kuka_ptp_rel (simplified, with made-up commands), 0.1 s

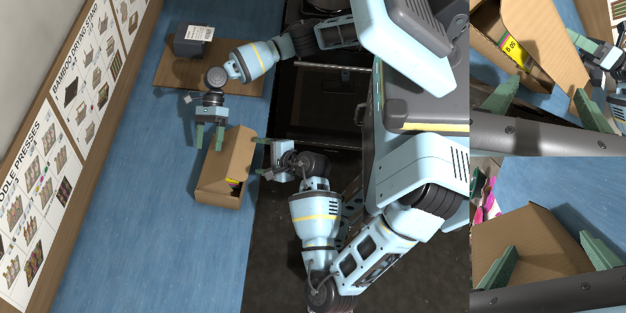R joints 57 25 -62 66 107 -58 -29, 515 -46 897, 0 82 -57, 70 -41 -58, 90. L joints 32 28 -69 129 -5 -69 108, 351 -3 939, 68 -45 -57, 14 -69 71, 80. Torso joints 519. Base. Camera 300 745 2048, 9 -55 -83, -99 -14 -1

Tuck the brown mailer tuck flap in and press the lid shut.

R: PTP_REL {A1 -0.07, A2 -0.01, A3 -0.02, A4 -0.01, A5 0.00, A6 0.02, A7 -0.01}
L: PTP_REL {A1 0.68, A2 -0.36, A3 0.14, A4 -1.54, A5 0.69, A6 1.10, A7 0.17}
